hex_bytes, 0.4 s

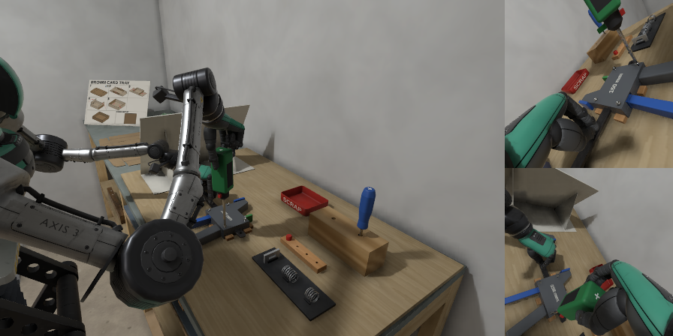R -74 269 663, 2 100 1, 40 -2 92, 35, tips 16 20 124, 23 71 126, 6 70 125, -10 43 56, -22 42 51. L -136 465 816, 27 96 -2, -96 27 9, 0, tips 15 -48 122, 24 -51 126, 5 -48 124, -10 -43 56, -22 -42 51. Base. Camera 508, 0 40 92, 100 0 0

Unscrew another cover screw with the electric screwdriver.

800800800800800800C82800800800800800800800800800800800800800800800800800800800800800FFF800800800800800800800800800800800800800800800800800800
